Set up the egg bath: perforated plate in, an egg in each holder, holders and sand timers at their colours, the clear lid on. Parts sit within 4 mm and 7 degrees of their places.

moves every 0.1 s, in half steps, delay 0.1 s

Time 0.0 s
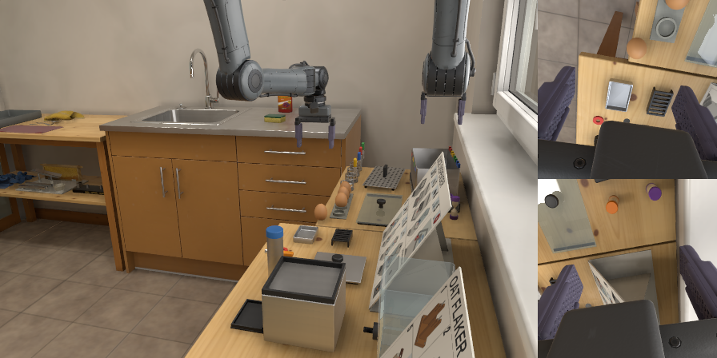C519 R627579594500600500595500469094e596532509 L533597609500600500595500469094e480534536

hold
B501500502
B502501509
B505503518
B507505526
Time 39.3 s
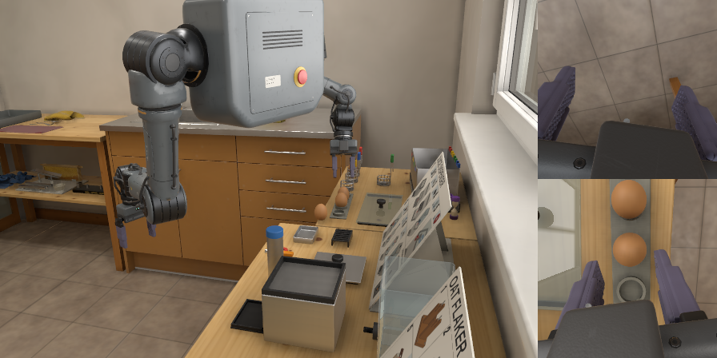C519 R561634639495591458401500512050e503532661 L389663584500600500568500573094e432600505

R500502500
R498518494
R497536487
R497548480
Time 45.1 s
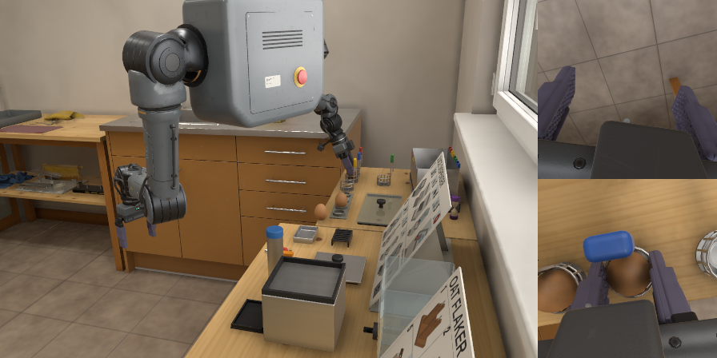C519 R580647694539591486466500406041e506551656 L389663584500600500568500573094e432600505

hold
hold
hold
hold
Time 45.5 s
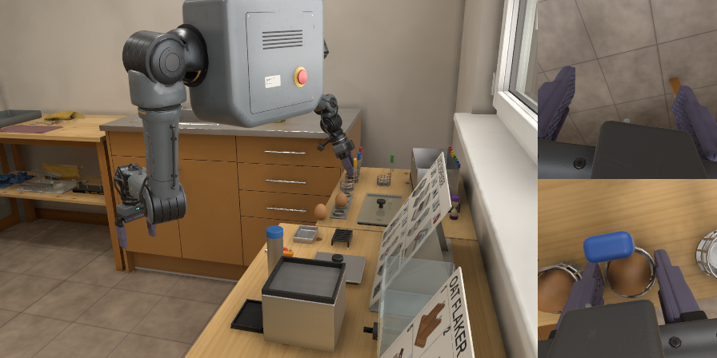C519 R580647694539591486466500406050e506551656 L389663584500600500568500573094e432600505

hold
hold
hold
R492480503
R484460499500502500500
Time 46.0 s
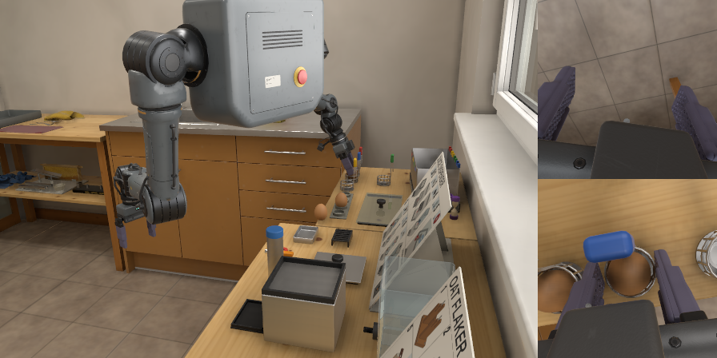C519 R580647694539591486466500406050e505550656 L389663584500600500568500573094e432600505

R472458476500514500500
R464464447500526500500e453468498
R460474425500532500500e444468490
R459484411499532498500
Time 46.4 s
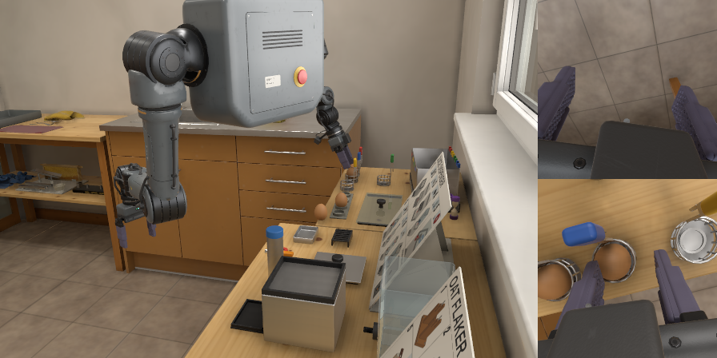C519 R573638686537591482454501411050e494544655 L389663584500600500568500573094e432600505

R459486405497532500500
R459486405498532501500
R459486408500532500500
R458486406500532500500
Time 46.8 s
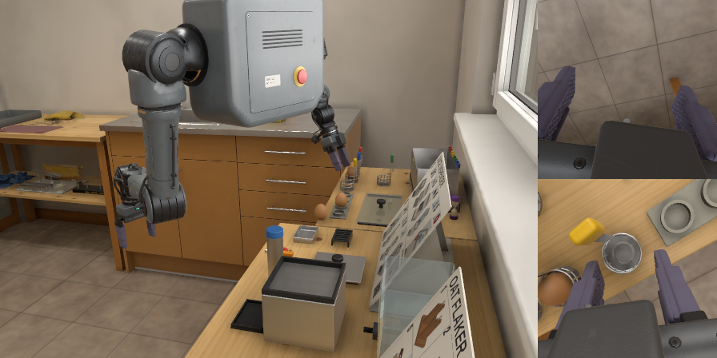C519 R564634665531591473434500425050e482540650 L389663584500600500568500573094e432600505

R458486406498532501500
R458484406497532500500
R459486408499532498500
R463490410500534500500e480480490
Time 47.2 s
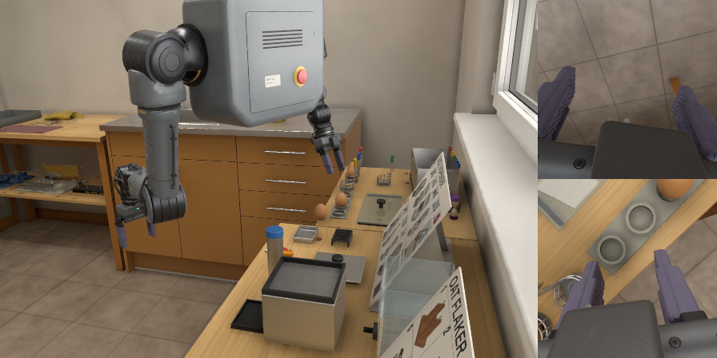C519 R554631644524591466417501444050e474537645 L389663584500600500568500573094e432600505

R484500417498534501500
R507510431498532501500
R524518453500528500500
R530520474500520500500
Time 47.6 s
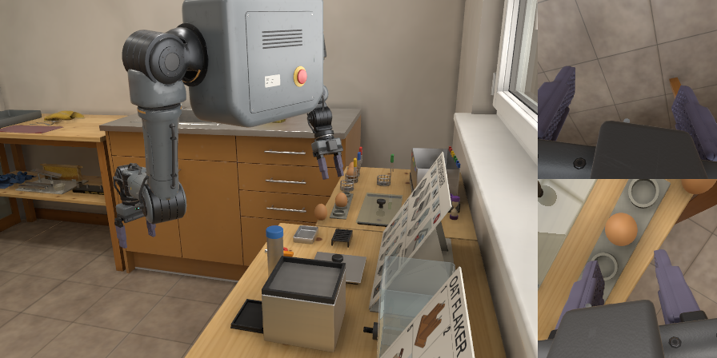C519 R552632627514591461406500466050e478538648 L389663584500600500568500573094e432600505

R520512490498510501500
R506504498
hold
hold
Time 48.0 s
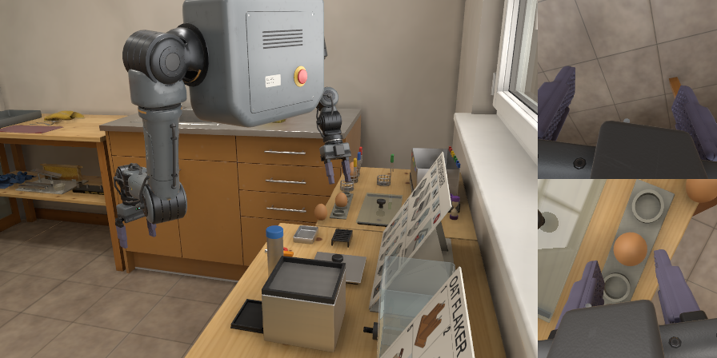C519 R556634625511591460404500473050e482540650 L389663584500600500568500573094e433600505

R499518493
R502538486
R503548480
R505550481
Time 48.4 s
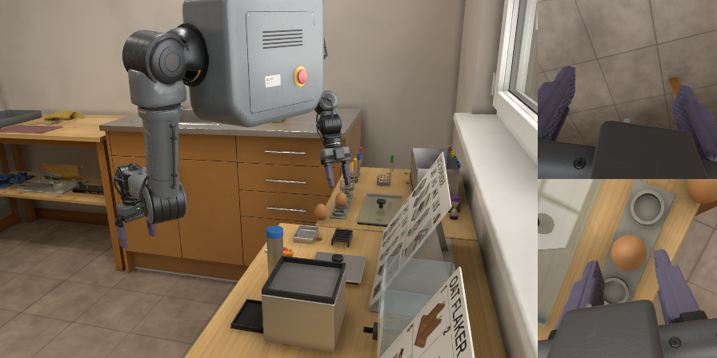C519 R556640623511591459404500473050e483544649 L389663584500600500568500573094e432600505

R505540484
R503526490
R500514497
hold
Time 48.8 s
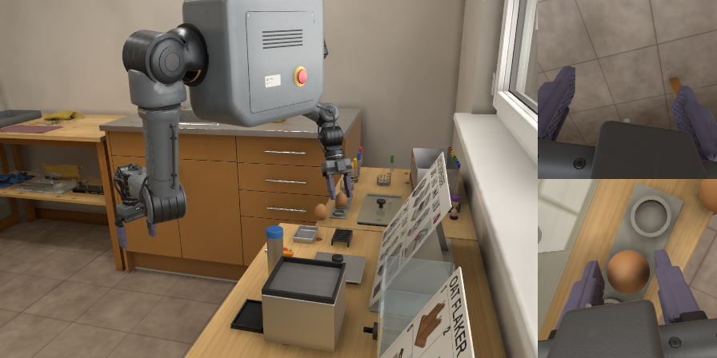C519 R557648620511591459404500473050e484549648 L389663584500600500568500573094e432600505

R500500500
R502500499500500500487
hold
hold
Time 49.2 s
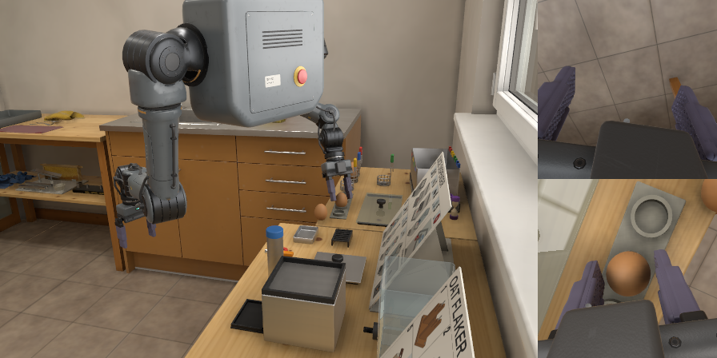C519 R557648620511591460404500473050e485549648 L389663584500600500568500573094e432600505

hold
hold
hold
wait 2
R500480500500498500500
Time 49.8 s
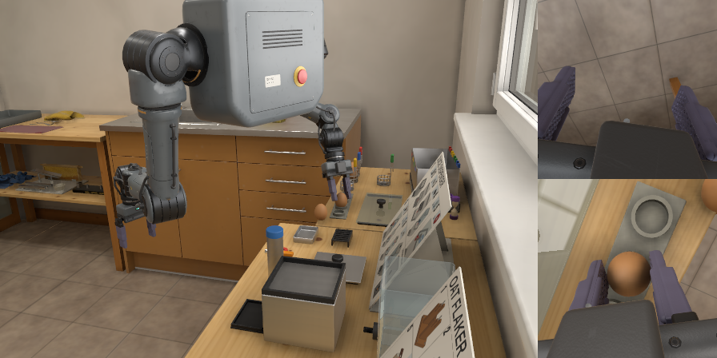C519 R557648620511591460404500473041e485549648 L389663584500600500568500573094e432600505

R502462503500494500500
R510454513500484500500
R522454526500472500500
R537470542500466500500
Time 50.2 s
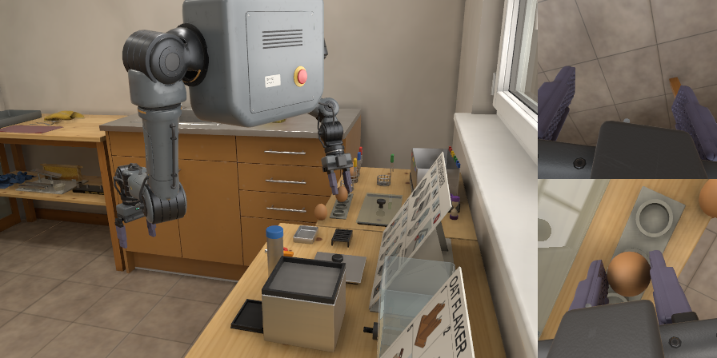C519 R558640622515591461407500464041e481545648 L389663584500600500568500573094e432600505

R551488556500466500500
R560498567499464498500
R561502569502464499500
R558502569502464499500
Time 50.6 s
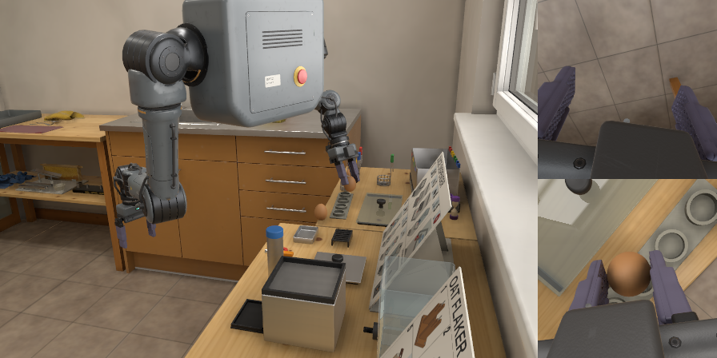C519 R570637635525591466420500440041e485548649 L389663584500600500568500573094e433600505

R561502569500466500500
R559502570500466500500
R562500571502464499500
R559500570502464499500
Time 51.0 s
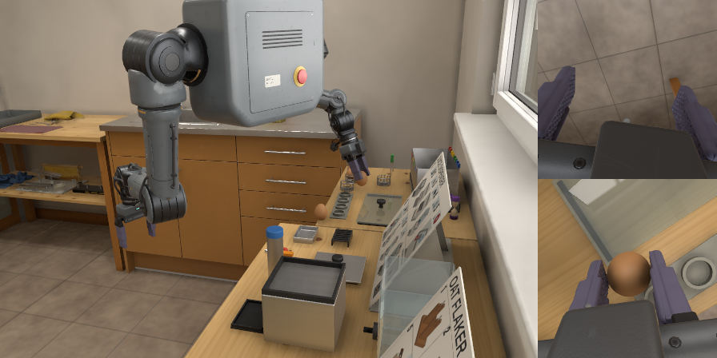C519 R583638650533591474439500421041e494552651 L389663584500600500568500573094e433600505

R557502570501466502500
R557502570501466502500
R559500570500464500500e550506512
R559502570502464499500
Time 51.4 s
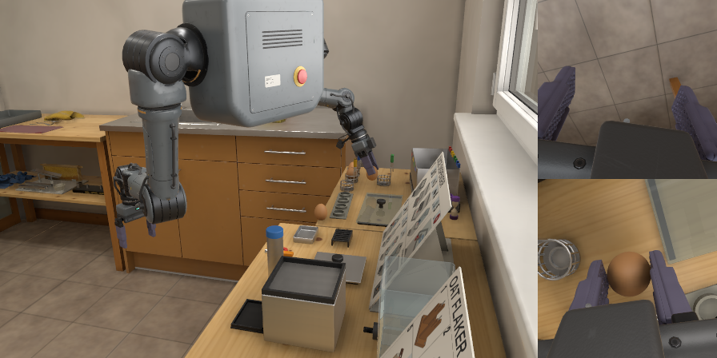C519 R597638666539591484463500407041e505554654 L389663584500600500568500573094e433600505

R555502568502466499500
R544500554500472500500
R533500540500480500500
R517500522
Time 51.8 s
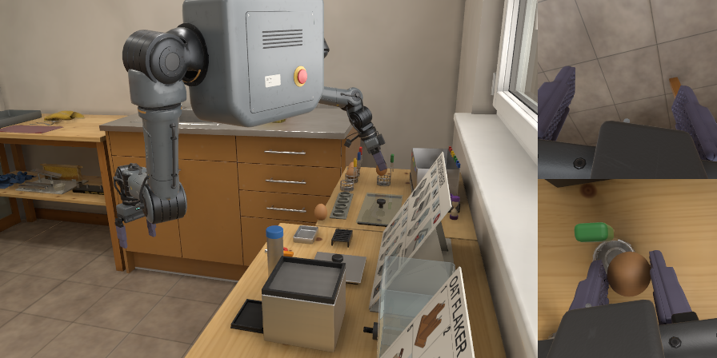C519 R608638680542591494485500401041e515556655 L389663584500600500568500573094e433600505

hold
hold
R499500498
hold
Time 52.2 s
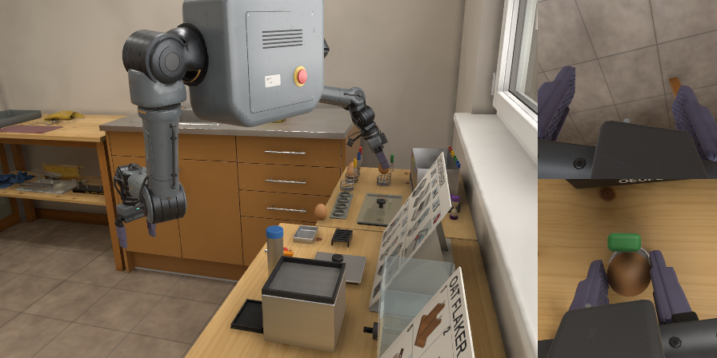C519 R609638681542591495488500401041e516556655 L389663584500600500568500573094e432600505

hold
R503512500
R503526500
R503532500
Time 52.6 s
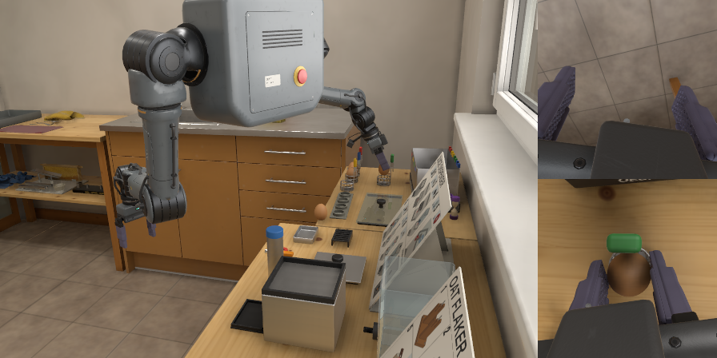C519 R610641681542591494487500401041e517557655 L389663584500600500568500573094e432600505

R500532500
R500526500
R500518500
R500510500
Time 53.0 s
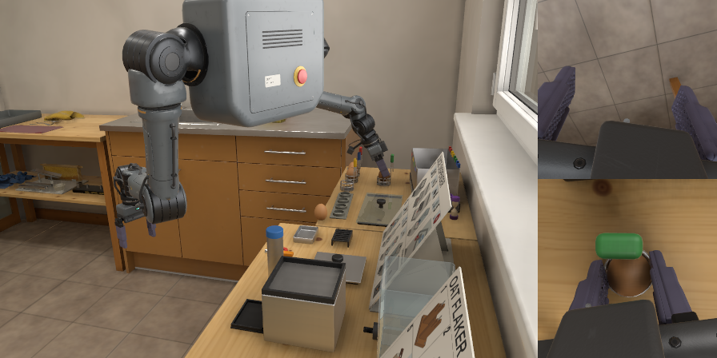C519 R610647681542591495488500401041e518559653 L389663584500600500568500573094e432600505

R500502500
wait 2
R500500500500498500510
R500500500500498500509
hold
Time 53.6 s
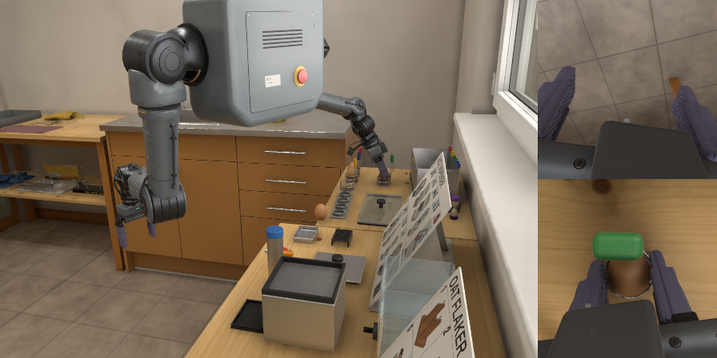C519 R610647681542591495488500401041e518560653 L389663584500600500568500573094e432600505

hold
hold
hold
hold
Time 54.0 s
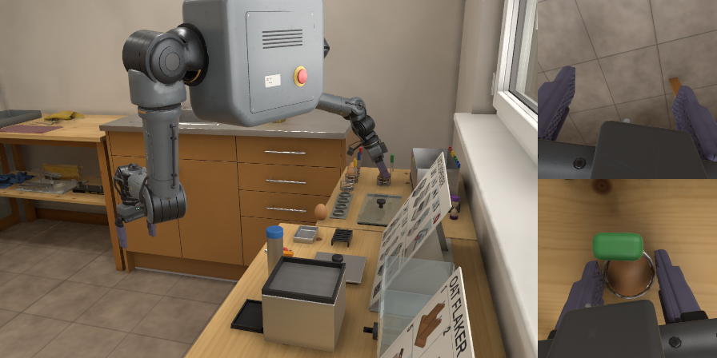C519 R610647681542591495488500401050e518560653 L389663584500600500568500573094e432600505

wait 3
R491478502500502500500
R482456499500506500500
R468448492502518499500
R460450478500530497500
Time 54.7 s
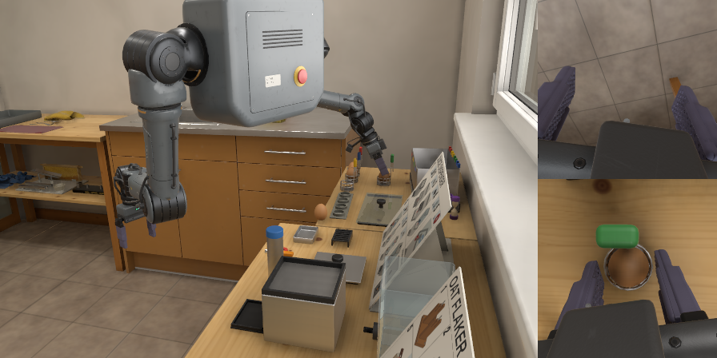C519 R607641681542591494484500401050e513556655 L389663584500600500568500573094e432600505

R450468455499536498500
R444484437499538498500e446478499
R441494430498538497500e445480494
R438496429498538497500
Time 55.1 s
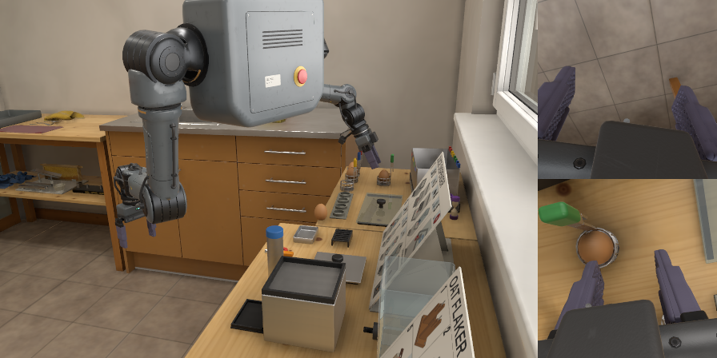C519 R595635670540590482458501409050e501551654 L389663584500600500568500573094e432600505

R436496428498538497500
R438498427496538498500
R438498427496538498500
R436496428498538497500
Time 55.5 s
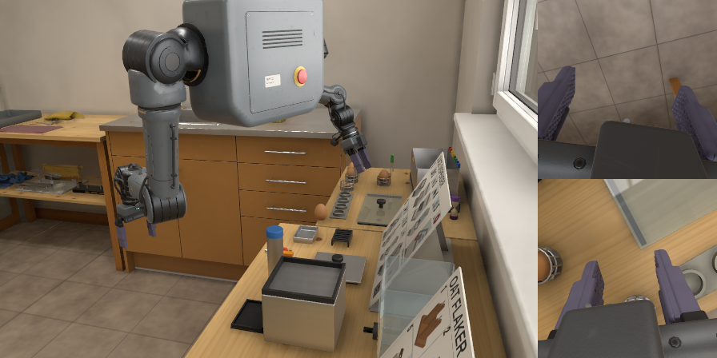C519 R581634654535589470433500425050e490547652 L389663584500600500568500573094e432600505

R435496429497538500500
R436498428497538500500
R438496429496538498500
R435496429496538498500
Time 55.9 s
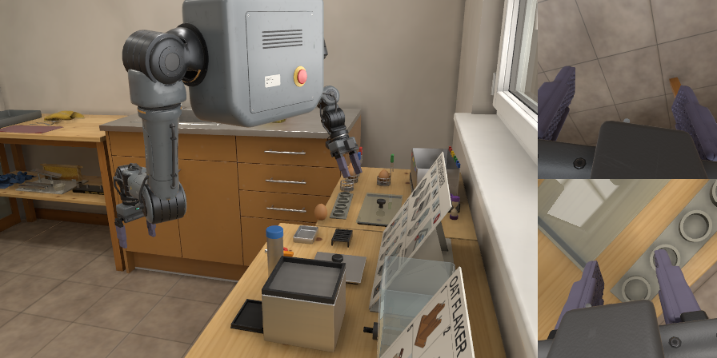C519 R567633638525588459415501448050e482543649 L389663584500600500568500573094e432600505

R433496430497538500500
R435496429497538500500
R436496431497538500500e486478498
R436498431496538501500
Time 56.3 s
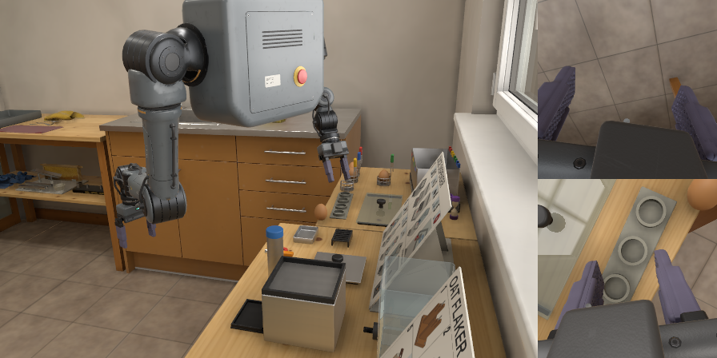C519 R552632622513587452403501475050e477539647 L389663584500600500568500573094e432600505

R437500432496538501500
R441504437497536500500
R459516451497530500500
R480524468497524500500
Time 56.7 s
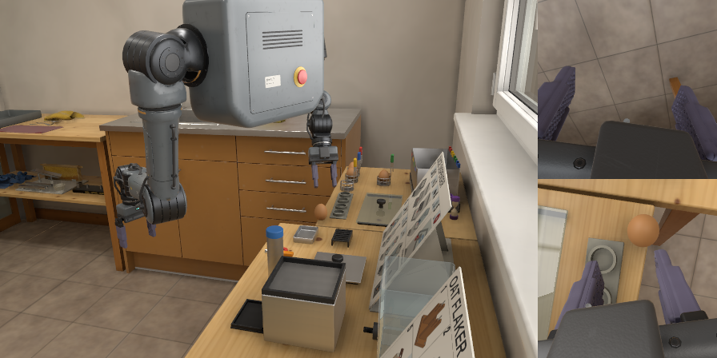C519 R539633607499586448400500503050e476538647 L389663584500600500568500573094e432600505

R493516485
hold
hold
R500500500
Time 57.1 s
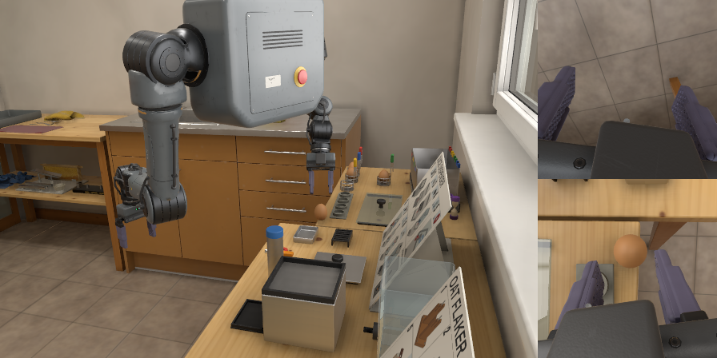C519 R537636604495585448401501511050e478540648 L389663584500600500568500573094e432600505

hold
hold
hold
R503500500
hold
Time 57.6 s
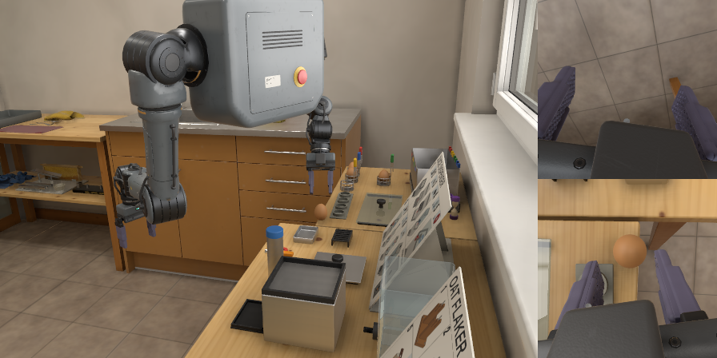C519 R537636604495585448401501511050e478540648 L389663584500600500568500573094e432600505

hold
hold
R497518490
R495536481
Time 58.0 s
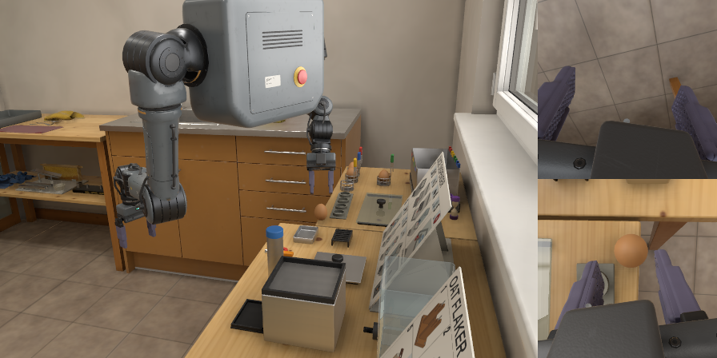C519 R537637604495585448401501511050e478541647 L389663584500600500568500573094e432600505

R496546475
R498548474e505546481
R498538478501502502500e497546477
R497526487e496536478
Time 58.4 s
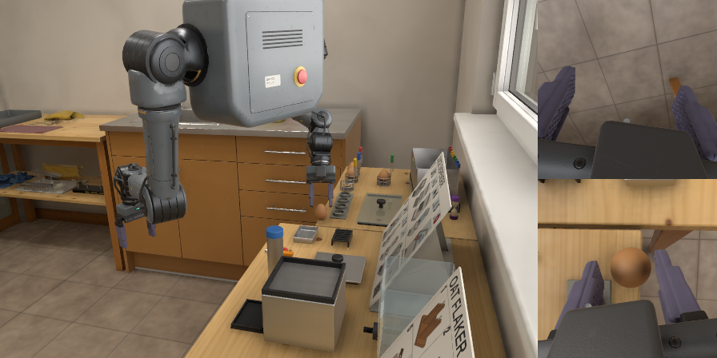C519 R537647598494585448401500512050e479550643 L389663584500600500568500573094e432600505

R498512494500500500500
R499502498
hold
R500500500500500500487
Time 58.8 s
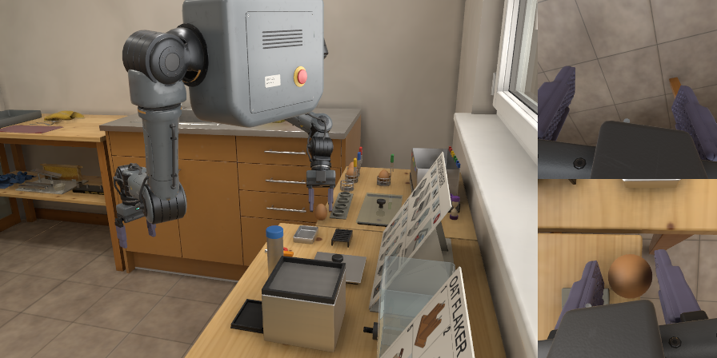C519 R536649597494585448401500512050e478552642 L389663584500600500568500573094e432600505

hold
R500500500
hold
hold
hold
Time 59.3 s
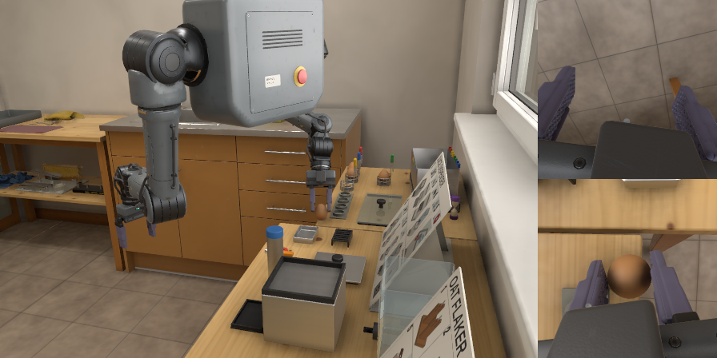C519 R536649597494585448401500511042e478552642 L389663584500600500568500573094e432600505

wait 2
R501478502500496500500
R506458511500488500500
R521462544500472500500
R538476579500456500500
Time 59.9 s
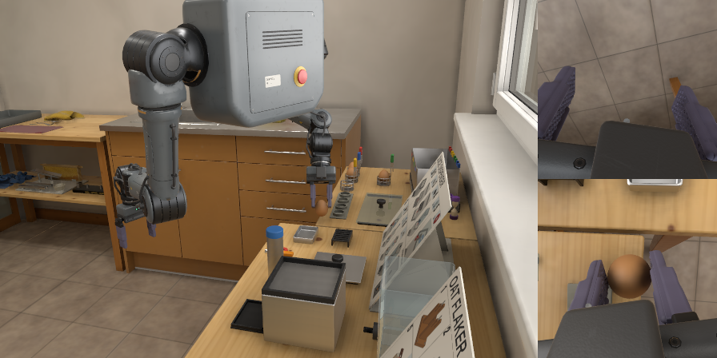C519 R538643599498585447400500504042e475548641 L389663584500600500568500573094e432600505

R545484597500450500500
R547486603500450500500
R548488602500450500500
R547490603500450500500
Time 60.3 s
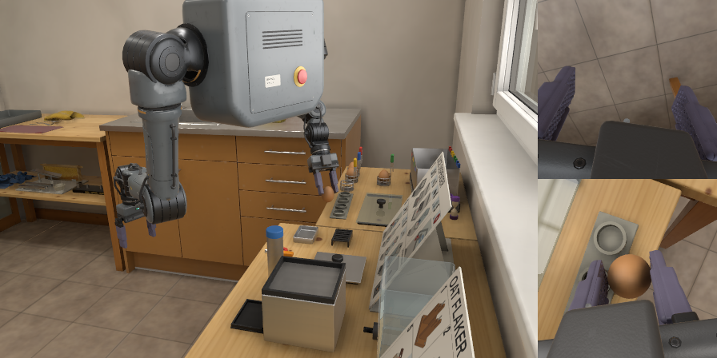C519 R548639621517585450406500467042e472546641 L389663584500600500568500573094e432600505

R547488603502450499500
R548488604502450499500
R546490606500450500500
R545488604500450500500
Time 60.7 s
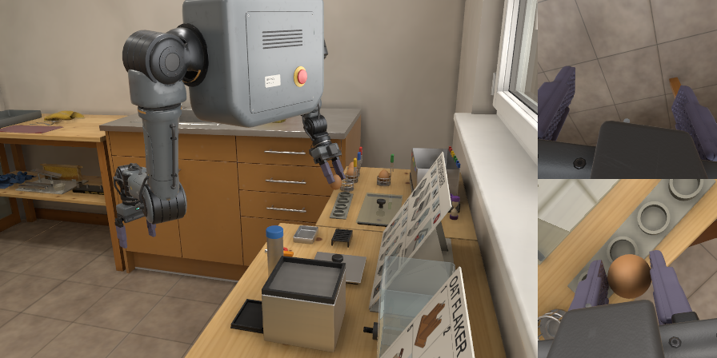C519 R558637644535585461425500433042e474548641 L389663584500600500568500573094e432600505

R545488604502450499500
R544492600502450499500
R541508572500456500500
R537522542501466502500
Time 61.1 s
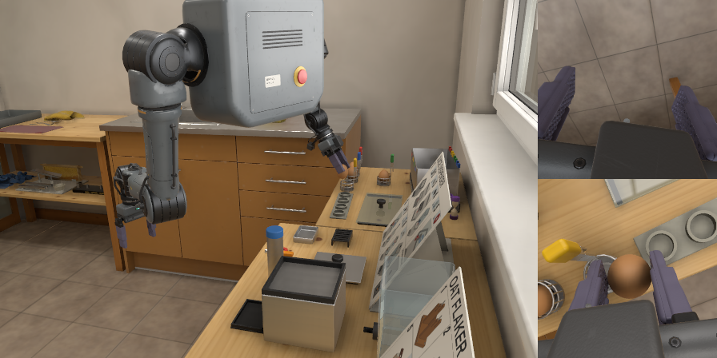C519 R568635667548585476456500410042e479553642 L389663584500600500568500573094e433600505

R522518516501480502500
R507506502
hold
hold
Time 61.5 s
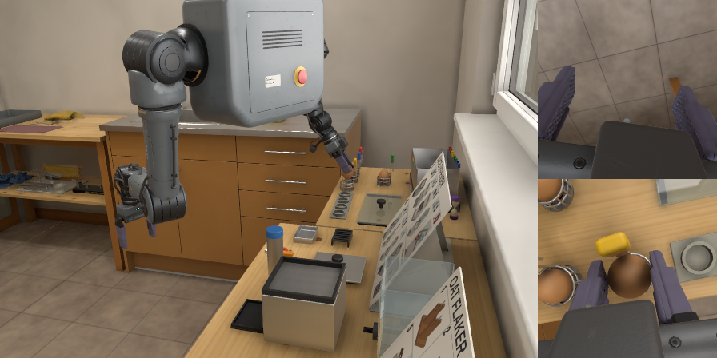C519 R572638670550585483467500405042e480555642 L389663584500600500568500573094e432600505

hold
hold
R500514500
R498526501e506506501
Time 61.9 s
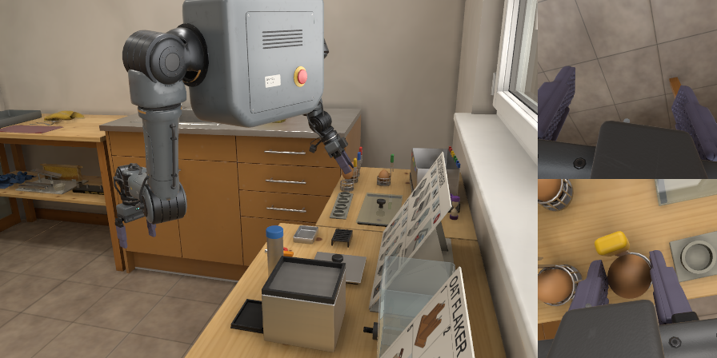C519 R572638670550585483467500406042e481556642 L389663584500600500568500573094e432600505

R500532500e507508499
R500532500
R500526500
R500516500
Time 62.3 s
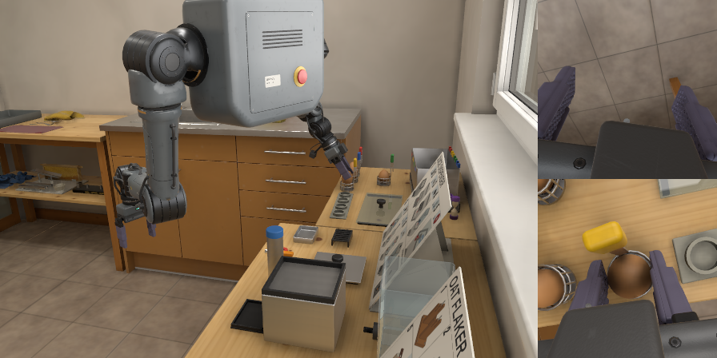C519 R572645670550585483467500406042e483558641 L389663584500600500568500573094e432600505

R500508500
hold
hold
hold
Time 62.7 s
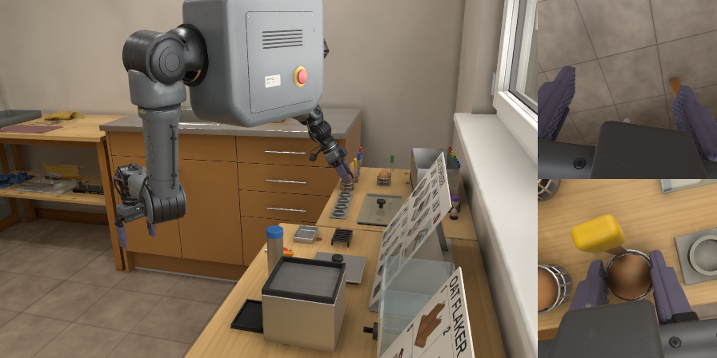C519 R572647670550585483467500406042e483559641 L389663584500600500568500573094e432600505

R500500500500500500510
R500500500500500500508
hold
hold
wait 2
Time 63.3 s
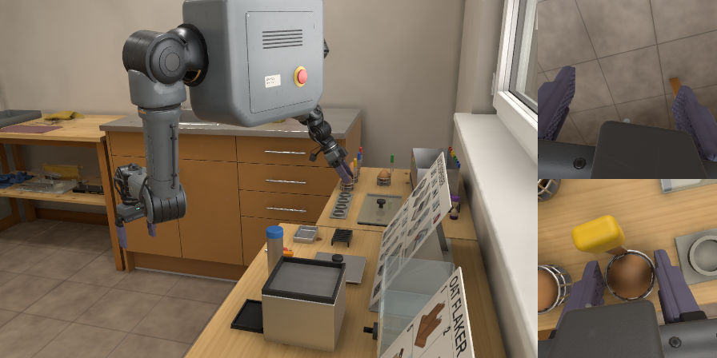C519 R572647670550585483467500406050e483559641 L389663584500600500568500573094e432600505

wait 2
R492484503
R484466505
R479448509499494496500
R481432507498486491496
